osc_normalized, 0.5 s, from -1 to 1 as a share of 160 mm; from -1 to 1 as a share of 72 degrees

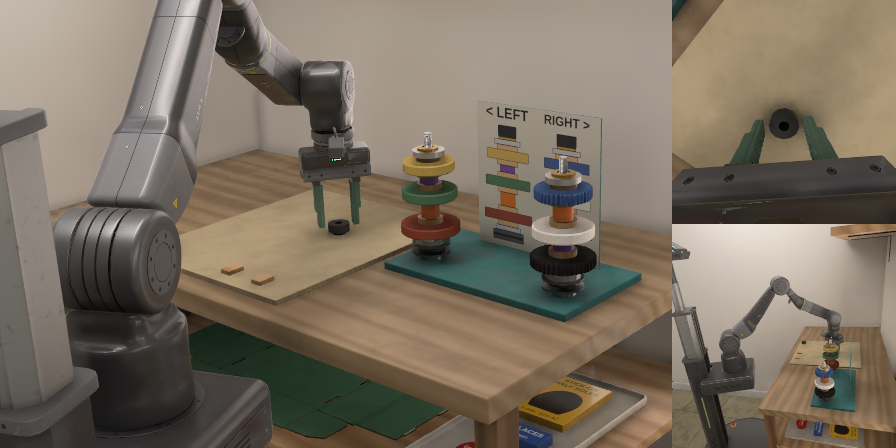R 684 -7 36, 1 0 -100, -52 85 0, 46. Base. Camera -926 -705 617, 87 38 -32, 38 -92 -6

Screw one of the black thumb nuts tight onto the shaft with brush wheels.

[0.002, 0.003, -0.039, 0.002, 0.007, 0.000, 0.55, 0.000, 0.000, 0.000]
